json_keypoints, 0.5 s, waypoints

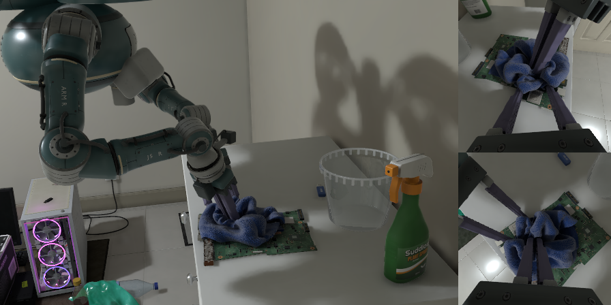R 293 -276 984, 31 29 -90, 62 -78 -3, 6. L 290 -225 968, 14 -64 -76, -98 -22 0, 50. Camera 124 -1236 1512, 16 91 -37, 98 -20 -6
{"right": {"points": [255.4, -310.9, 1092.3, 284.9, -266.1, 984.2, 301.4, -286.7, 983.4]}, "left": {"points": [273.1, -148.3, 1058.7, 256.4, -232.4, 967.8, 324.3, -217.2, 967.8]}}

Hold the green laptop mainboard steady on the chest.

{"right": {"points": [266.7, -302.2, 1085.1, 295.5, -257.3, 976.9, 310.7, -276.5, 975.8]}, "left": {"points": [270.4, -142.3, 1043.7, 253.2, -222.3, 949.3, 321.0, -206.4, 949.2]}}
